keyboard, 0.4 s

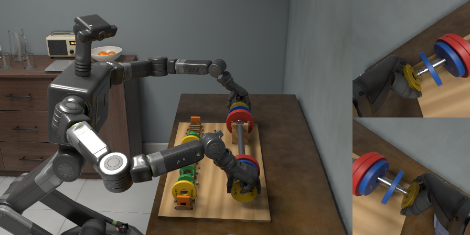R 197 851 1236, 2 99 14, 99 -1 -11, 56, tips 16 -1 125, 16 95 126, 6 45 63, -10 43 56, -22 42 51. L 266 851 1893, -2 99 -13, -99 -1 10, 56, tips 15 1 125, 15 -96 126, 6 -45 62, -10 -42 56, -22 -41 51. Base. Camera 951, -1 42 91, 100 3 0

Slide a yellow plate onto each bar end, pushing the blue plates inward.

R> d3 w26 x15 L> a3 s26 x15
